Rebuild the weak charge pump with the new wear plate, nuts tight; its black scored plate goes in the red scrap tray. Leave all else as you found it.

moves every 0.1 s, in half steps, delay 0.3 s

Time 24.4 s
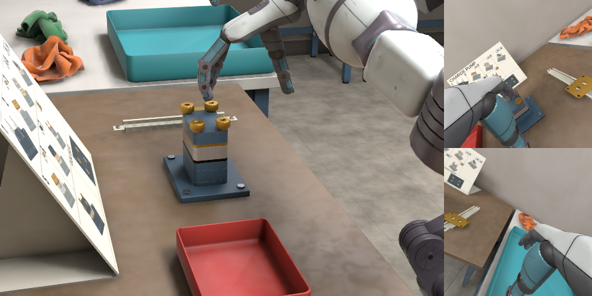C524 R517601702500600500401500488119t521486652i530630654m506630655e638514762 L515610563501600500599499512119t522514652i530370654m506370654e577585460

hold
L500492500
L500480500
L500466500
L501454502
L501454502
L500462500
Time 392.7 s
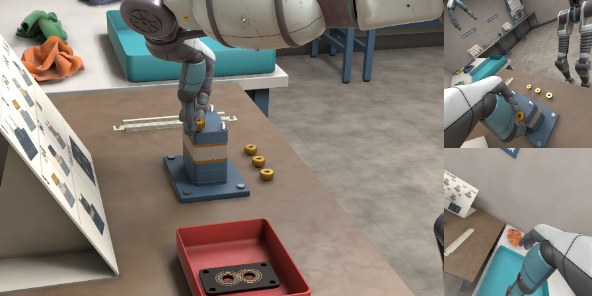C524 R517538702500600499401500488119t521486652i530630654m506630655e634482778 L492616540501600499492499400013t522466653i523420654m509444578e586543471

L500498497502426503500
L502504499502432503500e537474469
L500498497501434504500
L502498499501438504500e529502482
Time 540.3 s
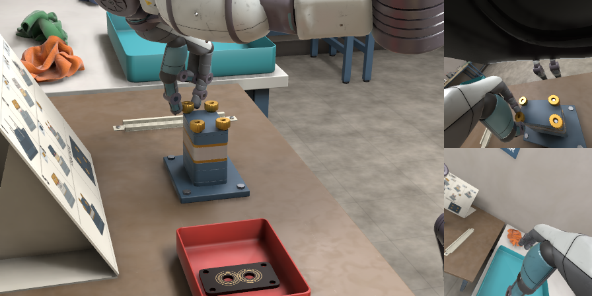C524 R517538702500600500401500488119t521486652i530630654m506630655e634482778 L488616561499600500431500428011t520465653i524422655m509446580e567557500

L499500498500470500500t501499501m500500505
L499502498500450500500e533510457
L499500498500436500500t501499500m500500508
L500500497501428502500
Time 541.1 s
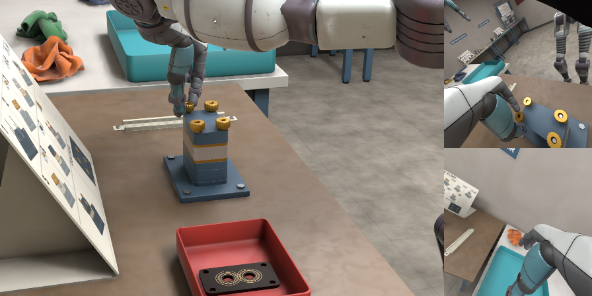C524 R517538702500600500401500488119t521486652i530630654m506630655e634482778 L488616560500600498475498403015t521467653i523417655m509446590e578561488

L500502497501426502500
L500500497501426502500
L500498500502426503500
L500500500502426503500t500498500i500504500e537498469
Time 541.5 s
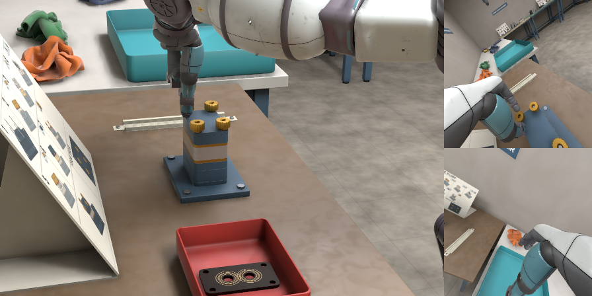C524 R517539702500600499401500488119t521486652i530630654m506630655e634482778 L488616560501600499527499404015t521467653i523417655m509446593e588561477

L502500499502426503500t500495500i500506500
L502498499500428503500i501506500
L502500499500434503500t500496500i501506500
L500498500500448503500t500499500i500504499
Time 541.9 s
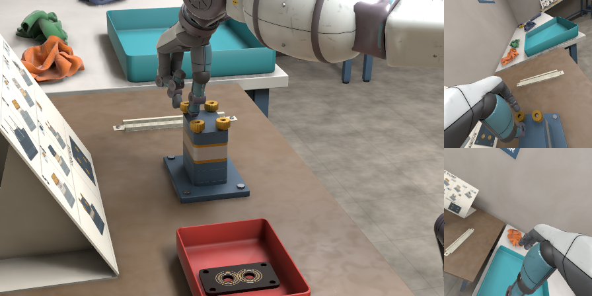C524 R517538702500600500401500488119t521486652i530630654m506630655e634482778 L487616559501600499571499430013t521466653i523419655m509446593e595561471

L500500500500472503500t502492498i501509497m500500497
L498500501498498501500t503486496i502514495m500501496
L500500503500522500500t503484495i503515495m500501496
L500500503500542500500t503483495i503515495m500500496e493470488
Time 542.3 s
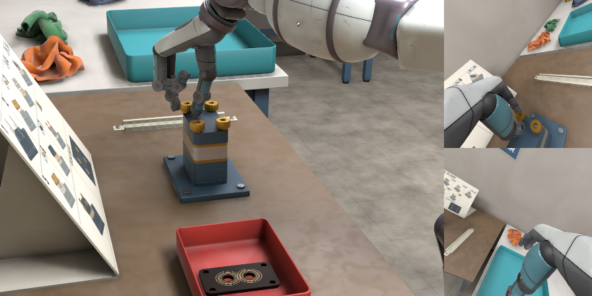C524 R517539702500600500401500488119t521486652i530630654m506630655e634482778 L488616559501600500594500465009t520464653i523423655m509446593e597565472

L500500503500560500500m500500496
L501498504500570500500m500500496
L501500504502574499500i502516495m500500496
L501500504502576499500
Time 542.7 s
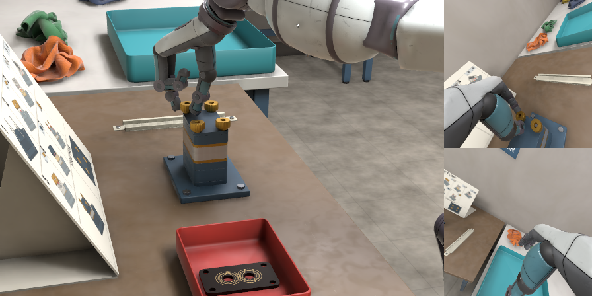C524 R517538701500600500401500488119t521486652i530630654m506630655e633482778 L487616559500600499585500448006t521462653i524424655m509446587e595560470

L504500505500578497500m500500496
L504500505500582497500e450496544
L504500505499588498500
L504500505499590498500t505485496m500498498
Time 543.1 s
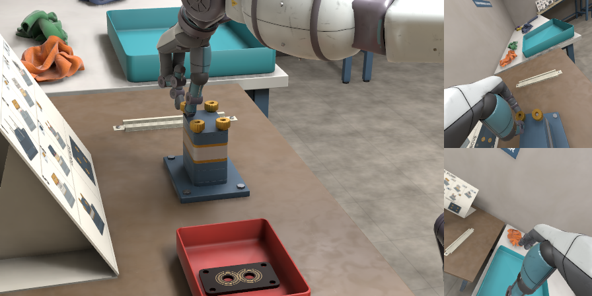C524 R517538702500600500401500488119t521486652i530630654m506630655e634482778 L487616560499600500547500412006t520462653i524424655m509446583e590559474

L505500504499592498500
L505498504498592497500e428482574
L507500502496586498500t503490498i501509497
L506498501496570498500t500498500i500501500m500501501
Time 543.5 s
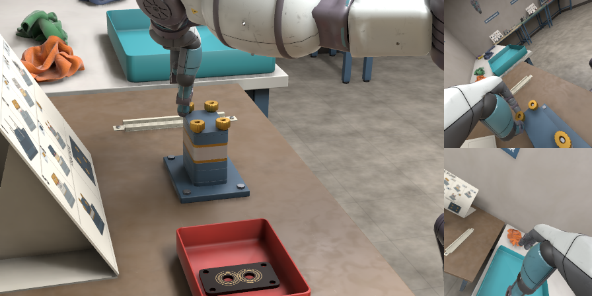C524 R517539702500600500401500488119t521486652i530630654m506630655e633482778 L487616561499600501487501401007t519462653i524424655m509445579e578558486

L504498499496550498500t500499500i500499500
L503500498496526498500t500500499i500499500
Li500499500
Lt501500499i500499500
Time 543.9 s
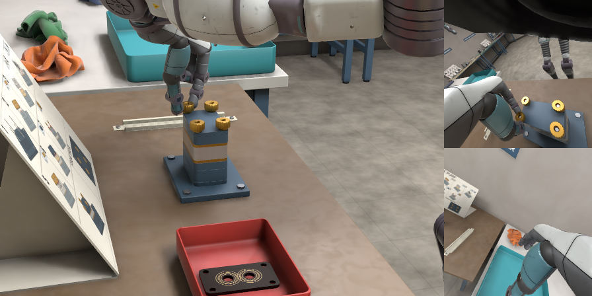C524 R517539702500600500401500488119t521486652i530630654m506630655e633482778 L488616561499600502436501423009t519464653i524424655m509445579e567555498

Lt501502500i500496500
Lt501503500
hold
L500500500500492500500t501500500i499498500m500501505
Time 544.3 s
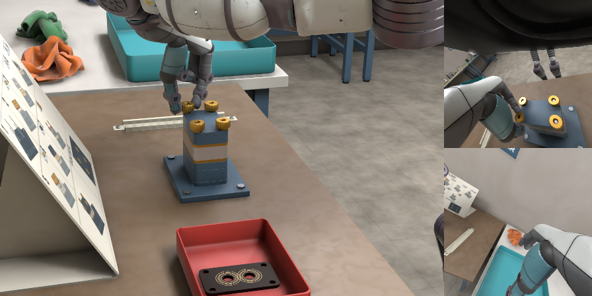C524 R517538702500600500401500488119t521486652i530630654m506630655e634482778 L488616561500600500431500428012t519466652i524422655m509445580e566555499

L497500500500470500500i499498500m500500507e517502477
L499500498500448500500t501499501m500501509
L498500497500434500500t501500501m500500503
L499502496501428502500m500500503
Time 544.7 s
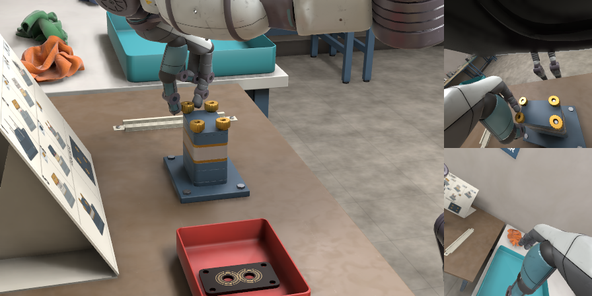C524 R517538702500600500401500488119t521486652i530630654m506630655e634482778 L488616561500600500432500427015t520468653i523419655m509446581e567555499

L498500497501426502500t501500500m500500503e557510436
L498500497501426502500
L498498497502426503500m500500503
L499500496502426503500m500499502
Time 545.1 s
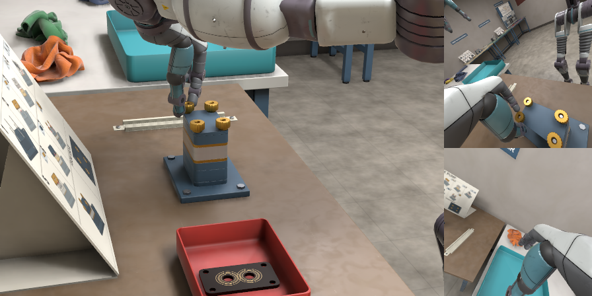C524 R517539702500600500401500488119t521486652i530630654m506630655e634482778 L488616561500600499469499405015t521468653i523417655m509446588e574557490

L502500496502426503500e554498448
L500500497502426503500
L500500497502426503500
L500502497502426503500t500497500i500503500
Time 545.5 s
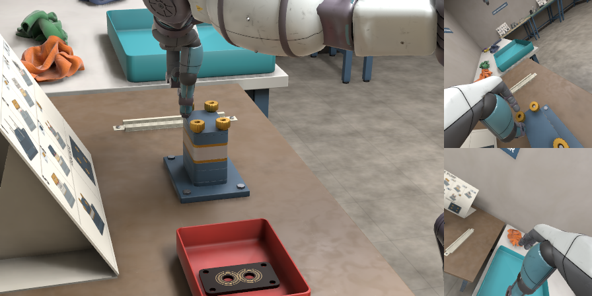C524 R517539702500600499401500488119t521486652i530630654m506630655e634482778 L487616560501600498520498402015t521467653i523417655m509446592e585558478

L500500497501426502500t500495500i500505500
L502500499501428502500t500495500i501505500
L502500499500434503500t500495500i501505500
L502500499500448503500t501500500i501505500e504512502
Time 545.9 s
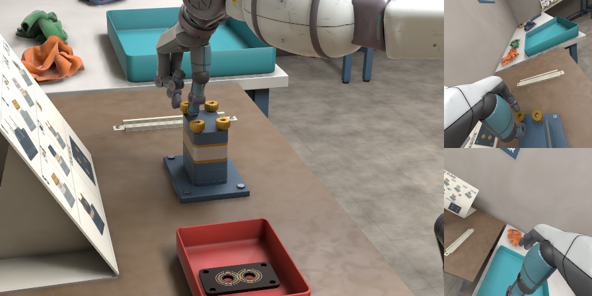C524 R517538702500600500401500488119t521486652i530630654m506630655e634482778 L487616559501600499572499430013t521466653i523418655m509446593e594558470

L498498501500472503500t501498499i500502499
L500500503498498501500t502491498i501507498m500500498
L500500503498522501500t503484496i502512496m500501496
L500500503500542500500t503481495i502514495e494474492
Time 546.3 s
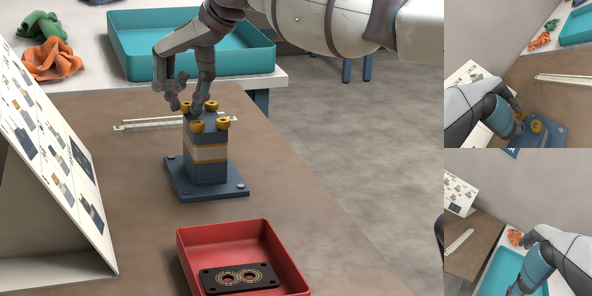C524 R517538702500600500401500488119t521486652i530630654m506630655e634482778 L488616559501600500594499465009t520464654i524423655m509446593e595560470

L498500504500560500500i502515495m500500496
L498498504500570500500m500500496
L501500504502572499500m500500496
L501500504502572499500m500500496
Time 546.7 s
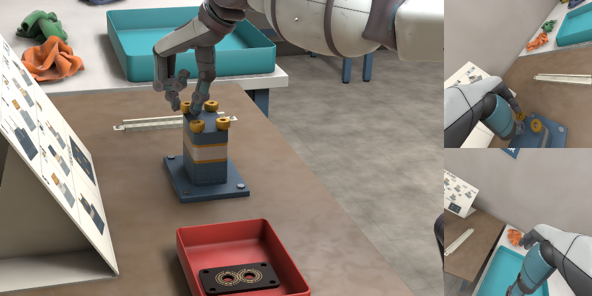C524 R517538701500600500401500488119t521486652i530630654m506630655e634482778 L487616559500600499585499447006t520462653i524424654m509447589e594556469

L501498504502576499500e463498531
L502500503500582497500m500500496
L504500505499586498500
L504500505499590498500m500499497
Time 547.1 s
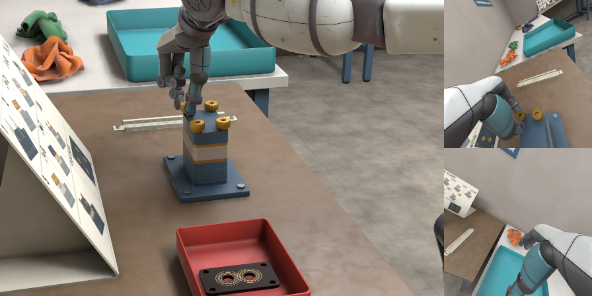C524 R517539702500600500401500488119t521486652i530630654m506630655e634482778 L487616560499600499548500412006t519462653i524424654m509446584e589555473

L505498504499592498500e431492571
L505500504498592497500
L506500501496586498500t503489497i501510497
L506498501496572498500t501498499i500502499
